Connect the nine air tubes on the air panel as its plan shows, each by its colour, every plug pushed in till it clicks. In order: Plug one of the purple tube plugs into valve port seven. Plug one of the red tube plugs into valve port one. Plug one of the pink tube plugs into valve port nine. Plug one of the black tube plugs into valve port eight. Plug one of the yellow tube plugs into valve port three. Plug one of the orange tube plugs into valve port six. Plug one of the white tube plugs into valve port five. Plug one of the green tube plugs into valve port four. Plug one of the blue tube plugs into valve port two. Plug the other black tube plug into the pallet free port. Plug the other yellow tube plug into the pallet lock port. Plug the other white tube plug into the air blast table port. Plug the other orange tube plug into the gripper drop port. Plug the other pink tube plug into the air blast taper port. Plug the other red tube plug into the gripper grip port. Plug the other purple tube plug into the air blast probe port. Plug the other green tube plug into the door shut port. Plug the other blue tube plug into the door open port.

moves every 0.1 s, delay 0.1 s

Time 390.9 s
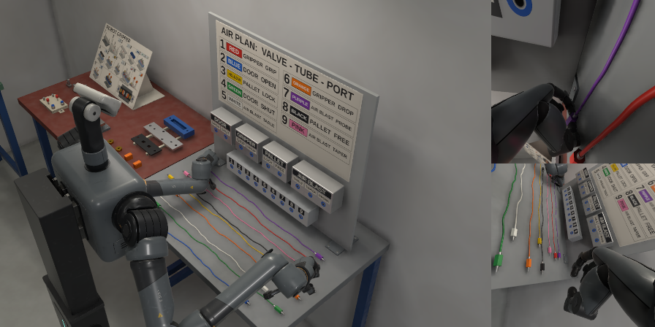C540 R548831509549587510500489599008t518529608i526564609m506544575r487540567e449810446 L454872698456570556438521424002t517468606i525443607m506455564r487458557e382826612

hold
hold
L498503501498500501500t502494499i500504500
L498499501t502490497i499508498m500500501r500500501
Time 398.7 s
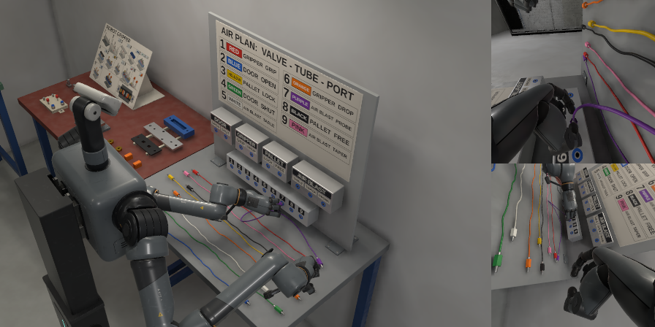C540 R549831509549587510500489599008t518529608i526564609m506544575r487540567e449810446 L526852613563553557426518565005t518469607i525438609m506456575r487460566e391826606

Li500504500
Lt500498500
Lt500497500i500502500
Lt500501500i500500501
Lt500497498i500504498m500500499r500500499
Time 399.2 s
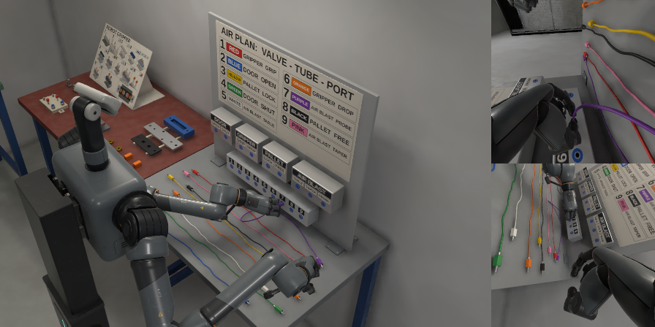C540 R549832509549587510500489599008t518529608i526564609m506544575r487540567e449810446 L526852613563553557426518565000t518466607i525443609m506456575r487460566e391826606

Lt500499500i500501500m500500501r500500501
Lt500497500i500503499m500501500r500499500
L500500500t501494498i500506497m500500497r500499498
L501500500t499499501i500499501m500499500r500500501
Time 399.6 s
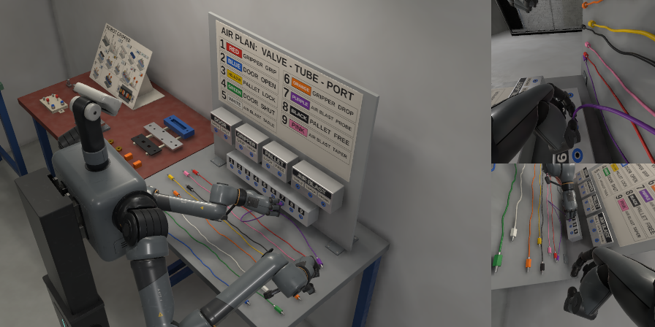C540 R549832509549587510500489599008t518529608i526564609m506544575r487540567e449810446 L526852613563553557426518565000t518464607i525446608m506457575r487459566e391826606

Lt499501501i500497501m500500501r500501501
Li500496502
L501500501
L502500502
